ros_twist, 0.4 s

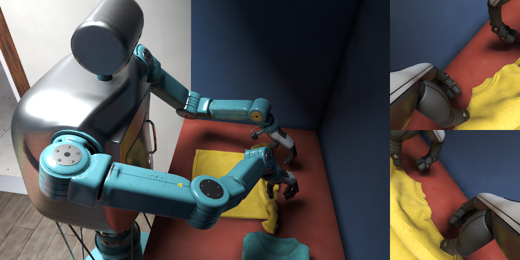R 576 86 46, 0 0 -100, 95 31 0, 36, tips 15 21 125, 21 72 126, 4 73 126. L 586 260 46, 0 0 -100, -99 13 0, 35, tips 15 -22 124, 21 -72 125, 4 -72 125. Base. Camera 393 -643 886, -11 77 -63, 99 15 1

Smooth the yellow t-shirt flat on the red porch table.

right_twist: {linear: {x: 0.002, y: 0.001, z: -0.067}, angular: {x: 0.00, y: 0.00, z: 0.00}}
right_gripper: {position: 0.036}
right_thumb: {thumb_x: 0.000, thumb_y: 0.000, thumb_z: 0.000}
right_index: {index_x: 0.000, index_y: 0.000, index_z: 0.000}
right_middle: {middle_x: 0.000, middle_y: 0.000, middle_z: 0.000}
left_twist: {linear: {x: 0.000, y: 0.001, z: -0.068}, angular: {x: 0.00, y: 0.00, z: 0.00}}
left_gripper: {position: 0.036}
left_thumb: {thumb_x: 0.000, thumb_y: 0.000, thumb_z: 0.000}
left_index: {index_x: 0.000, index_y: 0.000, index_z: 0.000}
left_middle: {middle_x: 0.000, middle_y: 0.000, middle_z: 0.000}
cmd_vel: {linear: {x: 0.000, y: 0.000}, angular: {z: 0.000}}
